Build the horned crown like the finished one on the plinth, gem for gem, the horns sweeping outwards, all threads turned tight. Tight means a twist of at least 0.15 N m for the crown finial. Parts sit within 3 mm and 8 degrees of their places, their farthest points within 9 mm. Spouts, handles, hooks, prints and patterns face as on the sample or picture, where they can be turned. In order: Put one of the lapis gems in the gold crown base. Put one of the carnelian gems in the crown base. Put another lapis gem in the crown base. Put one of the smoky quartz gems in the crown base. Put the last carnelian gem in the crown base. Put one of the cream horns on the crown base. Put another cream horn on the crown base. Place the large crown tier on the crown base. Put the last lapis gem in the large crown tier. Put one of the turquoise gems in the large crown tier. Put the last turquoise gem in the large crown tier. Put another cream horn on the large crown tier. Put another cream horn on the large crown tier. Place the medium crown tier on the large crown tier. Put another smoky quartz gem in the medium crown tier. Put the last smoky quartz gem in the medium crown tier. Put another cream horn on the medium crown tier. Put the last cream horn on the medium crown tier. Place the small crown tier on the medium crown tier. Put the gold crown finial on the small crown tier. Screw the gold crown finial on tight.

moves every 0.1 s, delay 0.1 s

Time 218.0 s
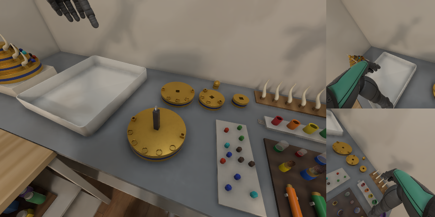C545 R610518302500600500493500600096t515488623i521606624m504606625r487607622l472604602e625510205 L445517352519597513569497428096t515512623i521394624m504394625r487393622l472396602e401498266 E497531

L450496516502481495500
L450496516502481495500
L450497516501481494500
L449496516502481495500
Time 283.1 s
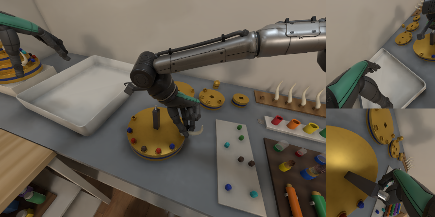C545 R519581307530577444561529573005t511537624i523556625m507558625r490543556l478542551e566507293 L418542336500600500444500417096t515512623i521394624m504394625r487393622l472396602e378520242 E497531

R498504500499500500500t509521492m498490495
hold
hold
R499504499
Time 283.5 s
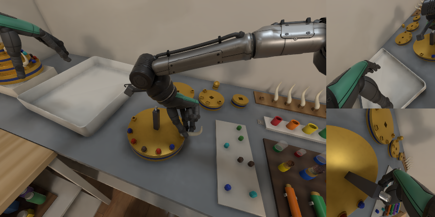C545 R519581308530577443562530573006t511537624i523556625m505558625r490543556l478542551e565508293 L418543336500600500444500417096t515512623i521394624m504394625r487393622l472396602e378520242 E497531

hold
hold
R500500499502498506500e509491496
R502497498504496511500t508517494i500494498m500492497e518484491
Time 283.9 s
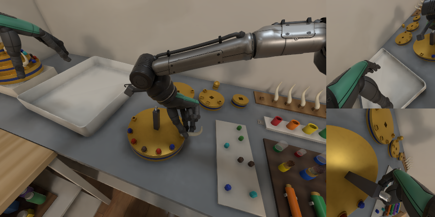C545 R519581307530577444561530573005t511537624i523556625m505558625r490543556l478542551e566508293 L418543336500600500444500417096t515512623i521394624m504394625r487393622l472396602e378520242 E497531

R502496498504495512500t502506498i500498499m500497499
R502496499503496509500t498499500i499500500m500501500
R501497499t498499500i499500500m500502500
Rt498498500i499500500m500502500
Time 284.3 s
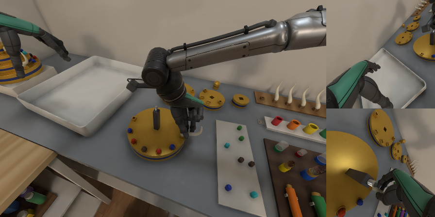C545 R519580307521583449552534578009t512535625i523559626m505560625r490543556l478542551e574503290 L418543336500600500444500417096t515512623i521394624m504394625r487393622l472396602e378520241 E497531

Rt499498500i500501499m500503500
Rt500494500i500504499m500505500r500499501l500499501
Rt502495500i500505499r500500503
Rt503496500i501504500m501502500r500499504l500499504
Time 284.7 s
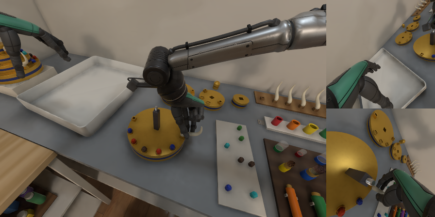C545 R519580307521583449552534578016t512532625i523561625m505563625r490542557l478541551e574503290 L418543336500600500444500417096t515512623i521394624m504394625r487393622l472396602e378520241 E497531

Rr500497505
Rr500498506l501499506
Rt501500500
R501501500r500501503l501499504
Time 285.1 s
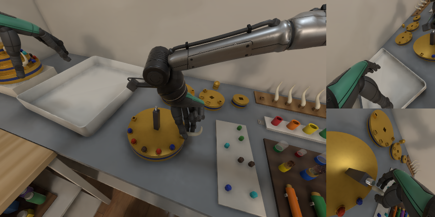C545 R519580307521583449552534578021t514529625i524564625m506565625r490540564l478539557e574503290 L418543336500600500444500417096t515512623i521394624m504394625r487393622l472396602e378520242 E497531

Rr500500502
hold
hold
R500491500
R501480500e503488494
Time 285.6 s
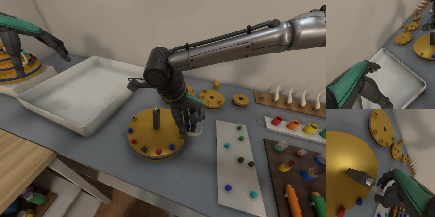C545 R519580307521583449552534578021t515529625i524564625m506565625r490540566l479539559e574503290 L418543336500600500444500417096t515512623i521394624m504394625r487393622l472396602e378520242 E497531

R504465501500501501500
R510457502t500498500i500502500m500502500
R525459506501503501500
R541469510501505501500
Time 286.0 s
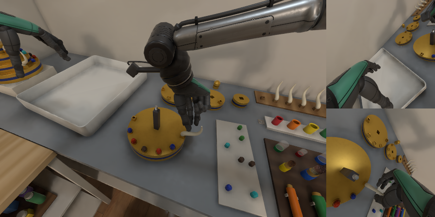C545 R521568307520584449552535578021t515529625i524565625m506565625r490540566l479539559e577497286 L418542336500600500444500417096t515512623i521394624m504394625r487393622l472396602e378520241 E497531

R552485512501506502500e542500479
R557497514501506502500e543506478
R557504514502506502500e542511477
R557506514502506502500e539515477
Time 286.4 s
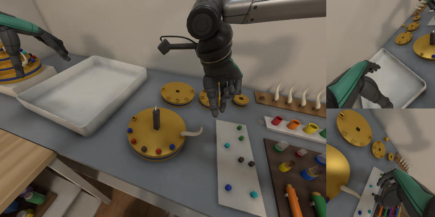C545 R540560312514585449557535574024t515527625i524566625m506566625r490540566l479539559e593497278 L418543336500600500444500417096t515512623i521394624m504394625r487393622l472396602e378520241 E497531

R557506514502506502500e535515476
R558506514502507502500e531515476
R558506513503508502500e528516476
R558506513504509502500e525517477
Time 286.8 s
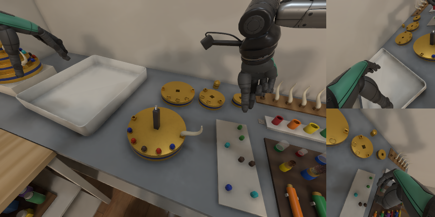C546 R563562318506587451563535570024t515527625i524566625m506566625r490540566l479539559e608503268 L418542335500600500444500417096t515512623i521394624m504394625r487393622l472396602e378519241 E497531

R558506514504510502500e522517478
R558506513505511502500e519515478
R558506513506513502500
R557505513507514502500
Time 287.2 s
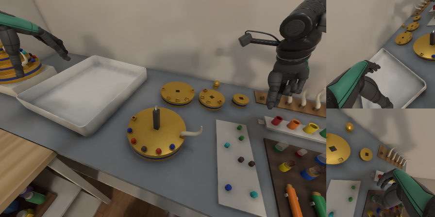C545 R586565324496589455570534562024t515527625i524566625m506566625r490540566l479539559e618510259 L418542336500600500444500417096t515512623i521394624m504394625r487393622l472396602e378520241 E497531

R557505512507515502500
R556505512507516502500
R554506511508517502500
R551506510509518502500
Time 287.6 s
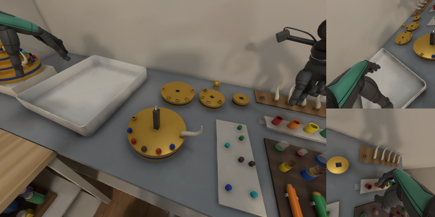C545 R611568331482593467582532547024t515527625i524566625m506566625r490540566l479539559e623517252 L418542336500600500444500417096t515512623i521394624m504394625r487393622l472396602e378519241 E497531

R548505510509518501500
R546504509509518501500
R544504509509517502500
R543504508509518502500
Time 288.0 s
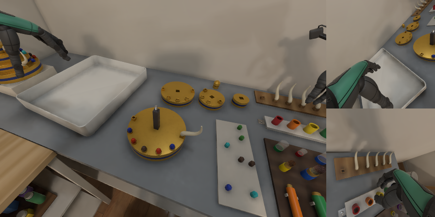C545 R630570336473595484591530529024t515527625i524566625m506566625r490540566l479539559e624520250 L418542336500600500444500417096t515512623i521394624m504394625r487393622l472396602e378519241 E497531

R542504508509518502500
R542505508508518501500
R541506508509518501500
R541506508509518502500
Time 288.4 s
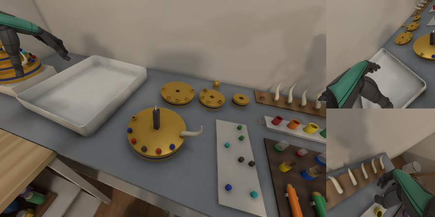C545 R645572340468595500594531511024t515527625i524566625m506566625r490540566l479539559e624520251 L418542336500600500444500417096t515512623i521394624m504394625r487393622l472396602e378519241 E497531

R541507508509518502500e495498512
R541509508509518501500
R540511508509518501500
R537515507508517501500
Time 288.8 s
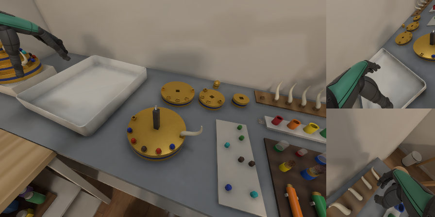C545 R664575344469592523593535489024t515527625i524566625m506566625r490540566l479539559e620521259 L418542335500600500444500417096t515512623i521394624m504394625r487393622l472396602e378519241 E497531

R526517506506512501500
R514517503503506500500
R505511501501502500500
hold
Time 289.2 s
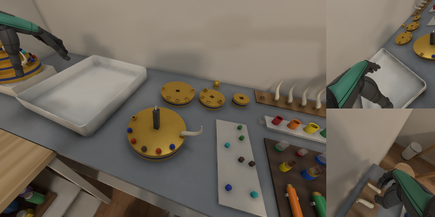C546 R673581347471590533590537478024t515527625i524566625m506566625r490540566l479539559e617524264 L418542335500600500444500417096t515512623i521394624m504394625r487393622l472396602e378519241 E497531

hold
hold
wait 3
R500505501
R500510501t500504500i500498500m500498500
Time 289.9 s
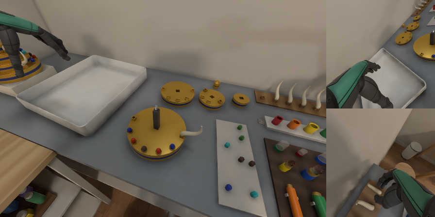C545 R674582347471590533590537478024t515527625i524566625m506566625r490540566l479539559e617525265 L418542335500600500444500417096t515512623i521394624m504394625r487393622l472396602e378519241 E497531

R500513501t500506500i500496500m500495500
R500512501t500506500i500496500
R500507501t500505500i500496500m500495500
Rt500505500i500496500m500495500
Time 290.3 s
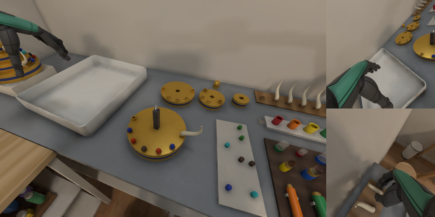C545 R674587347471590533590537478015t515533625i524563625m506562625r490540566l479539559e616527266 L418542335500600500444500417096t515512623i521394624m504394625r487393622l472396602e378519241 E497531

Rt500505500i500496500m500495500
Rt500500499i500495500m500498500
Rt500500499i500495500m500500499
Ri500495500m500500499
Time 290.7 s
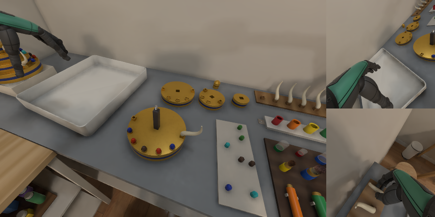C545 R674588347471590533590537478009t515534625i524558625m506559626r490540566l479539559e616527266 L418542335500600500444500417096t515512623i521394624m504394625r487393622l472396602e378519241 E497531

Rt501504499i499499499m500498499
Rt502513496i499497498m500494498r500500498l500500499
Rt502520494i498494497m499491497r500500497l501500497
Rt502520493i498491497m499489496
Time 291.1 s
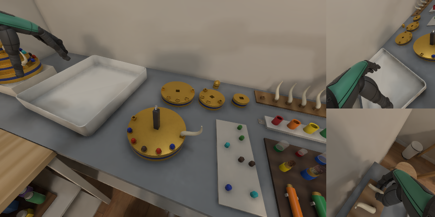C545 R674588347471590533590537478008t515535624i524557625m507559625r490540565l479539559e616527266 L418542335500600500444500417096t515512623i521394624m504394625r487393622l472396602e378519241 E497531

Rr500500497l501501497
Ri498490496m499489495r500500497l501500498
Rl500500498
Rr500500497l500500498
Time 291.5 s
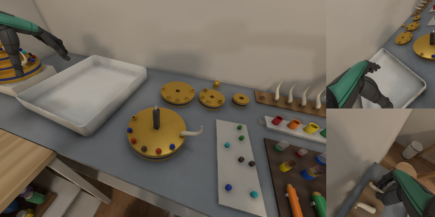C545 R674588347471590533590537478006t515537624i523556625m506559626r490540561l479539555e616527266 L418542335500600500444500417096t515512623i521394624m504394625r487393622l472396602e378519241 E497531

R499499500
Rr500501497l500501498
hold
hold
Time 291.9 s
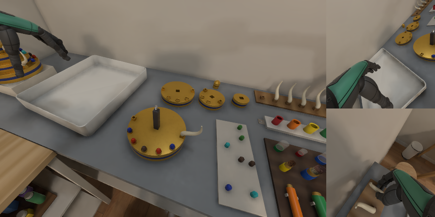C545 R673587347471590533590537478006t514536624i523556625m506558625r490541558l479540553e616527266 L418542335500600500444500417096t515512623i521394624m504394625r487393622l472396602e378519241 E497531

R500491499r499501499l500501499
R499481499
R492469499500499500500
R482463498500498500500r500501499l500501499
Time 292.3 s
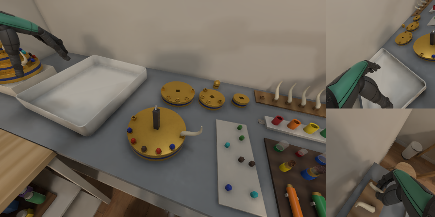C546 R673583347471590533590537478006t514536624i523557625m506558625r490542557l478541552e617524264 L418542335500600500444500417096t515512623i521394624m504394625r487393622l472396602e378519241 E497531

R466468496500497500500e517484467
R453478495500496500500e518491465
R445487495500495500500e514499469
R443490495500495500500e509503476
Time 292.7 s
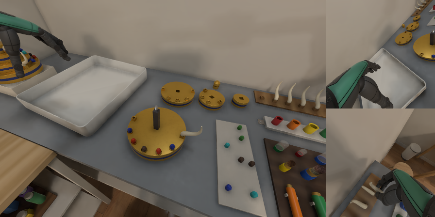C545 R658571346470590532591537482006t514536624i523557625m506558625r490542556l478542551e624521252 L418542336500600500444500417096t515512623i521394624m504394625r487393622l472396602e378520242 E497531

R443490495500495501500e506503482
R443490495500495501500e503502488
R443490494500495501500e503501492
R443490495500495501500
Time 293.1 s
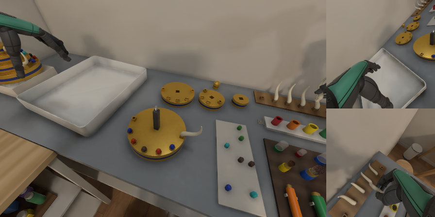C545 R638568344469590531592536487006t514536624i523557625m506558625r490542556l478542551e626522246 L418543336500600500444500417096t515512623i521394624m504394625r487393622l472396602e378520242 E497531

R443490495500494501500
R442492495499494501500
R442492495499493501500
R442492495499492501500e495490508
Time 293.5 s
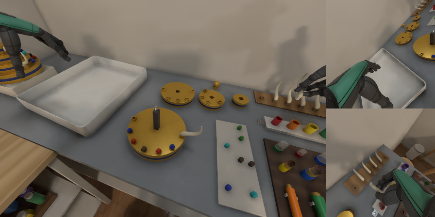C545 R615564341467590529593536494006t514536624i523557625m506558625r490542556l478542551e626521246 L418543336500600500444500417096t515512623i521394624m504394625r487393622l472396602e378520242 E497531

R443493495500491501500t501518493i499491497m500490495r500501499
R443493495500491501500
R443495495500490501500
R443496495500489501500
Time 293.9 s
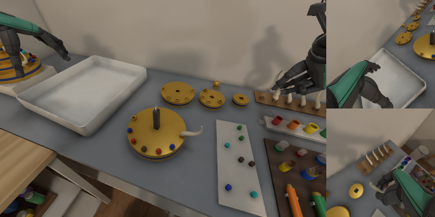C545 R589560338463590524593537506006t514536624i524556625m506558625r490543556l478542551e623516251 L418542336500600500444500417096t515512623i521394624m504394625r487393622l472396602e378519241 E497531

R443497495500488501500e489485517
R443498495500487501500
R442498496501486501500
R443500495500485501500
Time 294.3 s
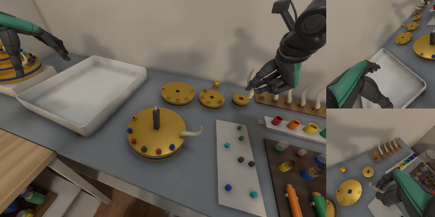C545 R566560336459590517590537522006t514536624i524556625m506558625r490543556l478542551e618511259 L418543336500600500444500417096t515512623i521394624m504394625r487393622l472396602e378520242 E497531

R443500496500485501500e481485522
R443501496501484501500
R443502496501483501500
R443504495501482501500
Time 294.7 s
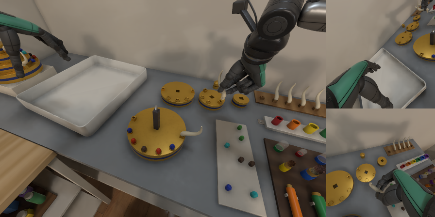C545 R542560333456589509583537541006t514536624i524556625m506558625r490543556l478542551e609506268 L418542336500600500444500417096t515512623i521394624m504394625r487393622l472396602e378519241 E497531

R443504496501481501500e472491524
R443505496501480501500e471492523
R443505496501480501500e469495523
R443505496501480501500e468496522
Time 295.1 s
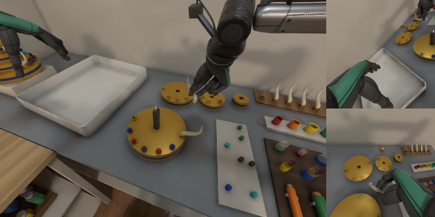C545 R519562331455589497569537562006t514536624i524556625m506558625r490543556l478542551e597503278 L418542335500600500444500417096t515512623i521394624m504394625r487393622l472396602e378519241 E497531

R444506496501480501500
R443506497501480501500
R443510496501480501500
R444510497501481501500e461506518
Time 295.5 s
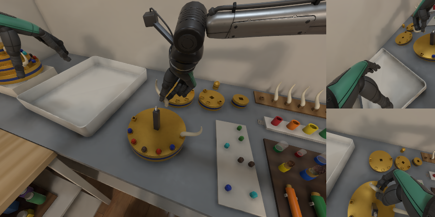C545 R499565329456589487551537577006t514536624i524556625m506558625r490543556l478542551e586503285 L418543336500600500444500417096t515512623i521394624m504394625r487393622l472396602e378520242 E497531

R448513497501482501500e462506515
R453515497501484501500e465510512
R468517498501489501500e477511509
R484517500501494501500e488508505
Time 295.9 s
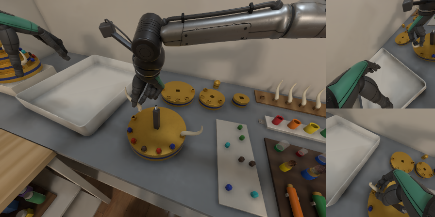C546 R476570326460589476528537589006t514536624i524556625m506558625r490543556l478542551e569506292 L418542335500600500444500417096t515512623i521394624m504394625r487393622l472396602e378519241 E497531

R496511501
hold
hold
Rm499489494
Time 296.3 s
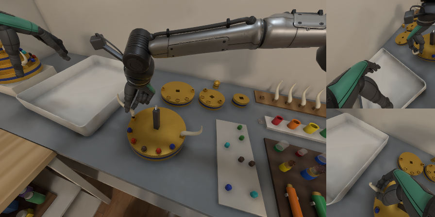C545 R473574326461588475525536590006t514536624i524556625m506558625r490543556l478542551e567508293 L418542335500600500444500417096t515512623i521394624m504394625r487393622l472396602e378519241 E497531

hold
hold
hold
hold
